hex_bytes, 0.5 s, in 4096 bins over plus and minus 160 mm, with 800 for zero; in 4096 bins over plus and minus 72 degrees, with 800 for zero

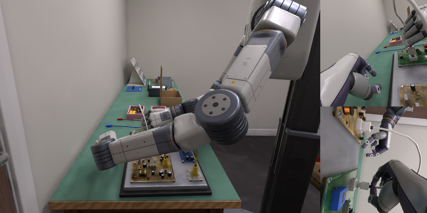R -63 352 805, -72 53 46, -62 -18 -76, 0, tips 16 34 107, 20 49 108, 7 44 68, -10 41 60, -21 41 55. L -150 393 691, 12 80 59, 46 48 -74, 11, tips 15 -28 124, 15 -65 125, 7 -43 74, -10 -40 66, -21 -39 60. Base. Camera 442, 1 30 95, 100 -3 0

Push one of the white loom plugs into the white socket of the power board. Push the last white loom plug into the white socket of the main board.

80C82F7DC6148686C5FEB80280C801800800800800800800800800800800800800800800800800800800E26800800800800800800800800800800800800800800800800800800
